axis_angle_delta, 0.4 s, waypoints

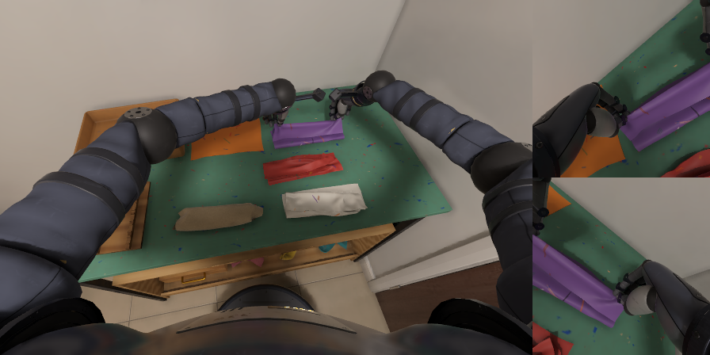R 705 -232 850, -2 3 -100, 98 22 -1, 0, tips 14 49 120, 22 52 125, 2 54 126, -12 47 122, -28 49 109. L 678 -43 851, -1 -3 -100, -99 -11 2, 0, tips 15 -48 121, 23 -55 127, 4 -54 126, -12 -47 121, -27 -49 109. Base. Head 0 58. Camera 119 0 1410, 53 0 -85, 0 -100 0

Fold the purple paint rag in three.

right position: 1.7 0.2 -1.7; rotation: -0.35 0.94 0.00 1.0; thumb: 0.5 1.9 -1.1; index: -0.2 -1.6 -0.7; middle: 0.2 -1.0 -0.5; ring: 0.0 0.0 0.0; little: 0.0 0.0 0.0
left position: 1.6 0.3 -1.8; rotation: -0.27 0.96 -0.05 1.0; gripper: 0.1; thumb: 0.3 -2.2 -1.2; index: -0.4 2.1 -0.9; middle: 0.1 0.9 -0.5; ring: 0.0 0.0 0.0; little: 0.0 0.0 0.0
base: 0.0 0.0 0.0
head: 0.1 0.0
